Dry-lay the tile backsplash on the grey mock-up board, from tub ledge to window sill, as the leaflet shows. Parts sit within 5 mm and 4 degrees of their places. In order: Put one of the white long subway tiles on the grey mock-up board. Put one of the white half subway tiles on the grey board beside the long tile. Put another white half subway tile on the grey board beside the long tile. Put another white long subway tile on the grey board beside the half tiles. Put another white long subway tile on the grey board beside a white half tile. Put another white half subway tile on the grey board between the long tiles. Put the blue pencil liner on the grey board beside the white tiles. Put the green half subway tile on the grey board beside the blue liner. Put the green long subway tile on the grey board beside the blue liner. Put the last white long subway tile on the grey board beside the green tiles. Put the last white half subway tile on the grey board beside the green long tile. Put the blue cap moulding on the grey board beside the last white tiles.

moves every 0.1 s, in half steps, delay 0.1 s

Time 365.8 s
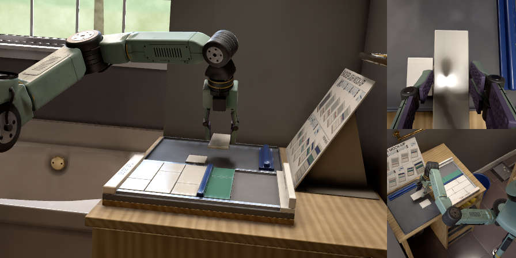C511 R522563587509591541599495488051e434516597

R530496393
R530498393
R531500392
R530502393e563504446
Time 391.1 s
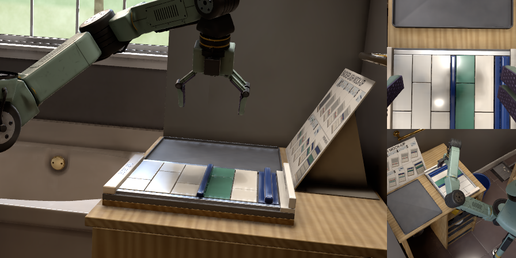C511 R511539544504594534599500489120e444504582

done
